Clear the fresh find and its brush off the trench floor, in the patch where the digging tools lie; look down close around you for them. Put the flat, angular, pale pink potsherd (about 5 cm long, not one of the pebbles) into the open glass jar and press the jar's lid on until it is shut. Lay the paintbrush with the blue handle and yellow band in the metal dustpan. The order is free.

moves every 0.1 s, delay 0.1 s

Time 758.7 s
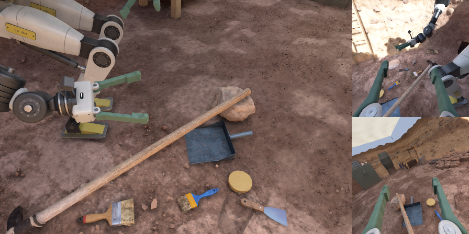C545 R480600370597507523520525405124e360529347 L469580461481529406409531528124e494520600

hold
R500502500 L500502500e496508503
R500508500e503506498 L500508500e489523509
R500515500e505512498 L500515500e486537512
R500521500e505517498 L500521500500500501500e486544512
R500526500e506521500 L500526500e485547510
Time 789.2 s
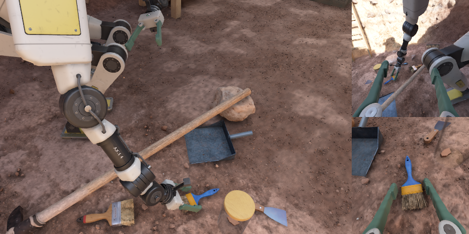C545 R519728361561575526539500408077e441600362 L469612461481529406409531528124e473580609

hold
R500500500499500500460
R500500500499500500460
R500500500500500500460
R500500500500500500460
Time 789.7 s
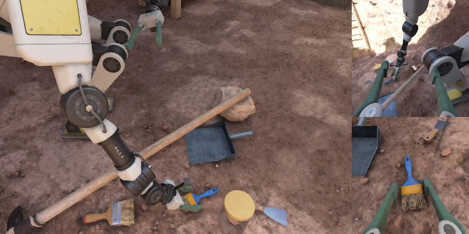C545 R519728361561575525539499408068e442601362 L469612461481529406409531528124e473580609

R500500500500500500460
R500500500500500500490
R500500500500500500490
R500500500500500500490
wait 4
R500490500e487493484
R501479502500499500500e477487473
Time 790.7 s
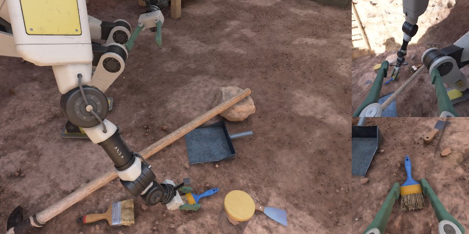C545 R519728361561575525538500408060e442601362 L469612461481529406409531528124e473580609

R503476514501494500500e483485475
R507478528501490500500e493489483
R511483540500488500500e501494491
R514487548501487500500e509499499
R515491552501487500500
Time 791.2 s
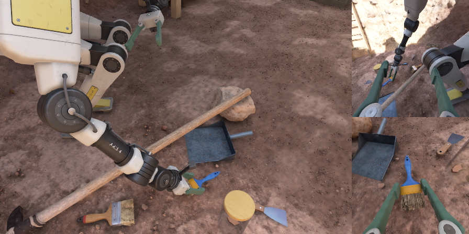C545 R523717375556575534552500414060e435595352 L468612461481529406409531528124e473580609

R515495554501487500500
R515497554500487500500e527502510
R515498553500488500500e530502512
R515499552500488500500e532502515
R515501553500488500500e534503519
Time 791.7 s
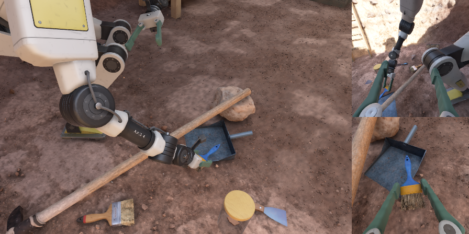C545 R532715404547575546570500429060e447596356 L469612461481529406409531528124e473580609

R515505552500489501500e536503525
R513508548500490501500e536503530
R510510537500492500500e530502529
R507510524500495500500
R503506511
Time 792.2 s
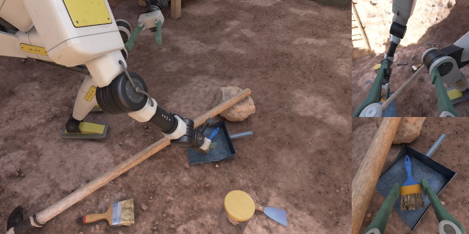C545 R539718427538575554582500442060e465598370 L469612461481529406409531528124e473580609

hold
R500500500
hold
hold
R501505500
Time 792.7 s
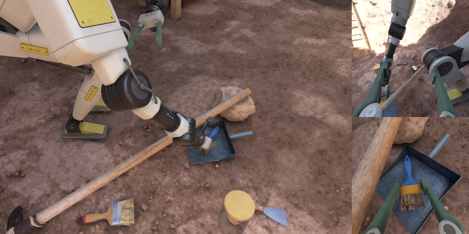C545 R539720430537575555583500444060e468599374 L469612461481529406409531528124e473580609

R500510500
R500513500
R500513500
R500513500
R500511500500500500523
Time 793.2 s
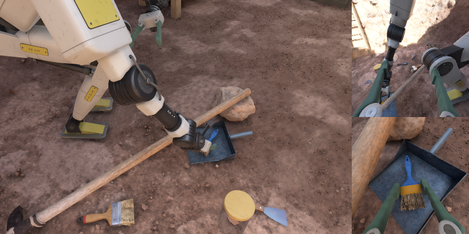C545 R540725430537575555583500444060e471600382 L469612461481529406409531528124e473580609

hold
R500502500
hold
hold
hold
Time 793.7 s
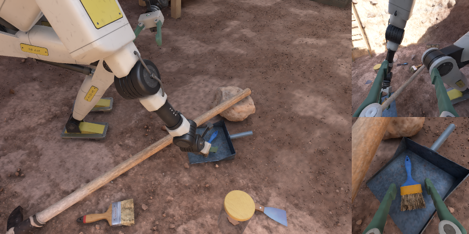C545 R540728430537575555583500444084e473601389 L469612461481529406409531528124e473580609

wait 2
R498493497
R496485494
R496481490501500499500e487492457
R499480490502500498540 L500500500
R503479484504500498500
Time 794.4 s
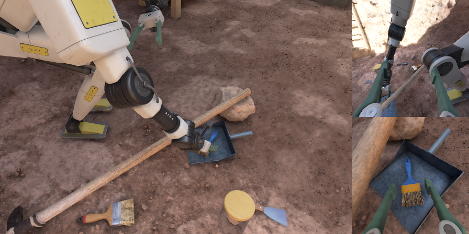C545 R539722427538575555583500444084e469599376 L469612461481529406409531528124e473580609

R509475478506500497500
R510472475506500496500
R508471477506500496500
R506478482505500497500
R504489486504499498500
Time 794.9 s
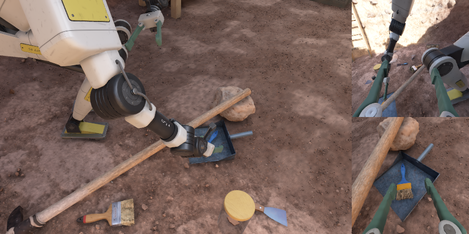C545 R542709416542568561582500443085e465593360 L469612461481529406409531528124e473580609

R501497493
R500499497501500499500
R500500500
hold
hold
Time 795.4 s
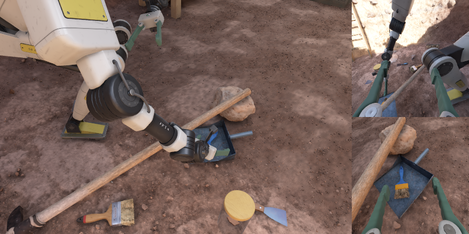C545 R543705412543564563583500444124e464591358 L469612461481529406409531528124e473580609

hold
hold
hold
hold
hold
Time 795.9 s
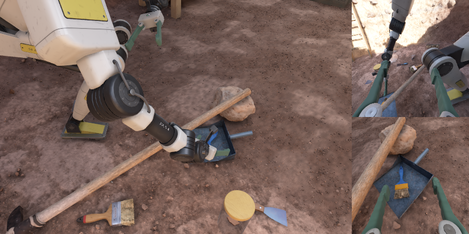C545 R543706412543564563583500444124e464592358 L469612461481529406409531528124e473580609

hold
hold
hold
hold
hold
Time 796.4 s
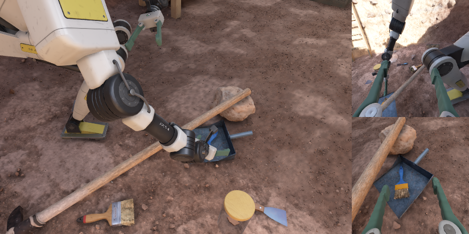C545 R543706412543564563583500444124e464592358 L469612461481529406409531528124e473580609

done
